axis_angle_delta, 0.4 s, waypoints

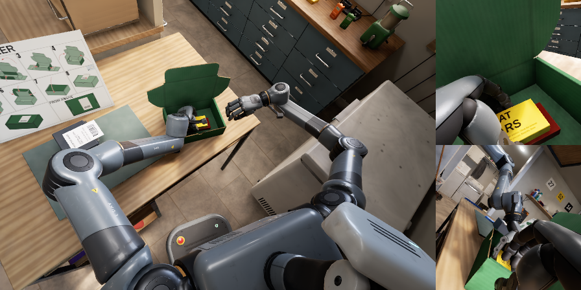R 545 -216 898, 3 54 -84, 5 84 54, 26, tips 17 25 123, 25 68 124, 6 68 125, -14 68 121. L 598 -64 836, -8 -42 -91, -99 15 2, 48, tips 17 -12 123, 26 -77 124, 6 -77 125, -15 -75 121. Base. Camera 172 162 1645, 32 -32 -89, -35 -91 20

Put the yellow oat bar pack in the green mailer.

right position: 0.0 -0.1 0.1; thumb: 0.0 0.0 0.0; index: 0.0 0.0 0.0; middle: 0.0 0.0 0.0; ring: 0.0 0.1 0.0
left position: 0.0 0.0 -0.1; rotation: 0.00 -0.61 0.79 0.2; gripper: 5.1; thumb: 0.0 0.1 0.0; index: 0.0 -0.1 0.0; middle: 0.0 -0.1 0.0; ring: 0.0 -0.2 0.0
base: 0.0 0.0 0.0
